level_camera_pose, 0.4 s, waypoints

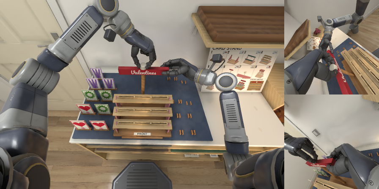R 98 375 401, -97 26 -2, -2 1 100, 19, tips 15 30 124, 21 64 126, 4 64 125, -12 64 122, -27 66 109. L 4 343 399, 0 100 0, -100 1 6, 18, tips 19 -30 124, 24 -63 124, 6 -64 124, -10 -43 56, -22 -42 51. Base. Head 0 54. Camera 682, 0 81 58, 100 0 0
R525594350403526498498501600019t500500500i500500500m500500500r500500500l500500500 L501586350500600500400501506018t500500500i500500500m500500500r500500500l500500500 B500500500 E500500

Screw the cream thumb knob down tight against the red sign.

R525594350403526498498501600015t500503499 L501586350500600500400500507024t500503500i500496500m500497500r500501500l501501500
